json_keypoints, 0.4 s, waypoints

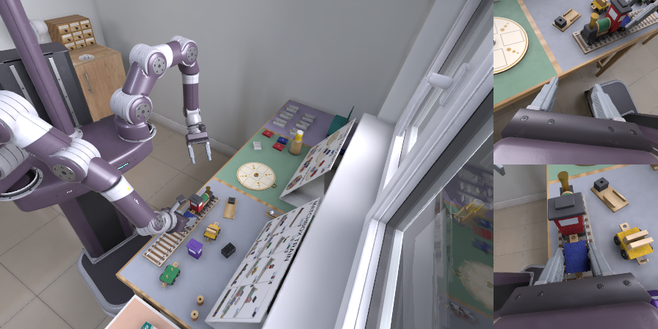R 334 182 35, -15 70 -70, 98 21 0, 47. L 153 410 75, 62 -29 -73, -43 -90 0, 64. Base. Camera 848 -166 891, -44 59 -68, 74 67 9
{"right": {"points": [351.5, 98.0, 118.4, 301.0, 175.3, 34.9, 366.1, 189.3, 34.9]}, "left": {"points": [78.4, 444.9, 162.7, 134.6, 371.9, 75.0, 170.8, 447.8, 75.4]}, "base": [0.0, 0.0, 0.000]}

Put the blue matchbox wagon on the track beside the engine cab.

{"right": {"points": [351.2, 97.7, 114.5, 302.9, 175.5, 31.0, 363.8, 188.5, 31.1]}, "left": {"points": [78.6, 444.8, 162.6, 134.9, 371.8, 75.0, 171.1, 447.7, 75.4]}}
